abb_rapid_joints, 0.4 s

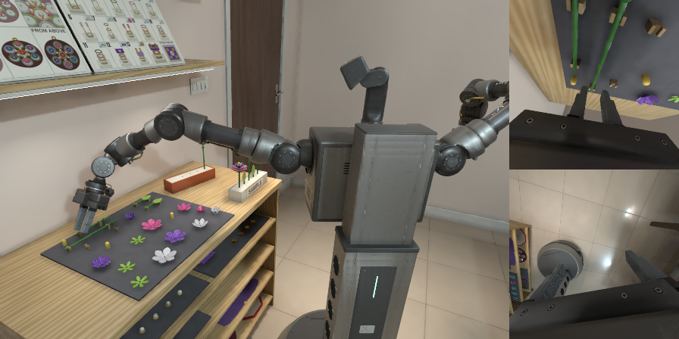R joints -5 128 3 117 -68 31 127, 361 -520 184, 0 0 -100, 0 -100 0, 110. L joints -9 111 -73 59 -45 28 -142, -20 924 64, -51 25 -82, -45 -89 1, 25. Torso joints 602. Base. Camera -932 370 654, 92 -1 -38, -1 -100 1
T_ROB_R: MoveAbsJ [-5.0,127.6,3.4,117.5,-68.2,31.4,126.6], vmax, fine, tool0;
T_ROB_R: g_MoveTo 110.0;
T_ROB_L: MoveAbsJ [-9.3,111.1,-73.0,58.9,-45.1,28.3,-142.3], vmax, fine, tool0;
T_ROB_L: g_MoveTo 24.6;
Set_torso [601.5];
Set_base [0.0,0.0,0.0];

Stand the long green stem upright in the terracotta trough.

T_ROB_L: MoveAbsJ [-9.9,110.3,-72.4,58.5,-45.0,28.0,-142.2], vmax, fine, tool0;
